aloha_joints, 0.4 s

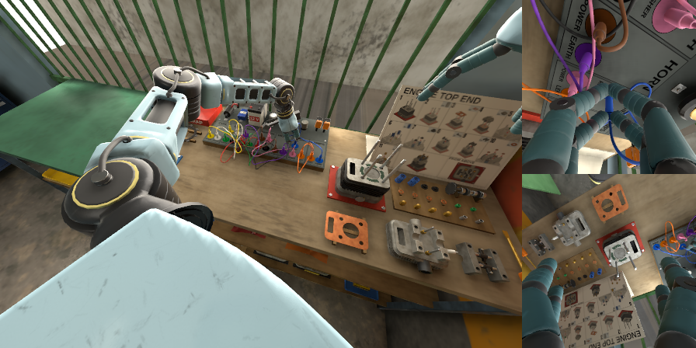R joints 126 -11 -127 25 -37 107 122, 548 -25 1231, 0 0 -100, 0 100 0, 112, tips 19 -66 131, 19 66 131, -19 66 131, -19 -66 131. L joints 89 53 -106 72 -80 56 70, 601 333 892, 25 -18 -95, 59 81 1, 0, tips 19 5 132, 19 -6 132, -19 -8 131, -19 9 131. Torso joints 713. Base. Head 43 54. Camera 109 52 1403, 43 40 -81, 68 -74 0
[1.546, 0.923, -1.849, 1.263, -1.393, 0.982, 1.222, 0.00, 0.019, 0.005, 0.132, 0.019, -0.006, 0.132, -0.019, -0.008, 0.131, -0.019, 0.009, 0.131, 2.204, -0.194, -2.210, 0.429, -0.651, 1.864, 2.123, 1.00, 0.019, -0.066, 0.131, 0.019, 0.066, 0.131, -0.019, 0.066, 0.131, -0.019, -0.066, 0.131, 0.713, 0.000, 0.000, 0.000, 0.744, 0.938]

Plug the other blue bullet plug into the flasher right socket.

[1.537, 0.844, -1.868, 1.173, -1.396, 1.052, 1.222, 0.00, 0.019, -0.002, 0.129, 0.019, 0.005, 0.127, -0.019, 0.000, 0.127, -0.019, 0.000, 0.128, 2.194, -0.205, -2.212, 0.403, -0.653, 1.872, 2.116, 1.00, 0.019, -0.066, 0.131, 0.019, 0.066, 0.131, -0.019, 0.066, 0.131, -0.019, -0.066, 0.131, 0.712, 0.000, 0.000, 0.000, 0.744, 0.938]
